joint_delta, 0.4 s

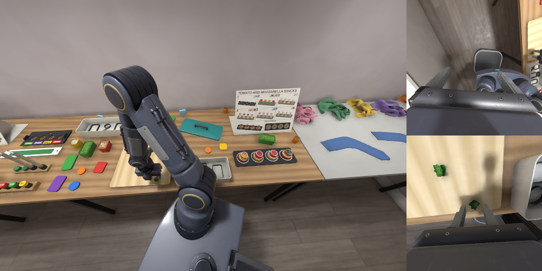R joints -6 34 -17 130 -36 17 95, 332 -237 815, 0 0 -100, -93 -36 0, 40. L joints 68 -13 66 81 -8 103 -5, 335 271 1249, 0 0 -100, 0 -100 0, 110. Torso joints 517. Base. Head -70 52. Camera -3 -71 1524, 21 -58 -79, -94 -34 0

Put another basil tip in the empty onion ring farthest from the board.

R497524488500494475507497 L501501501500499500501500 B500500500 E501500
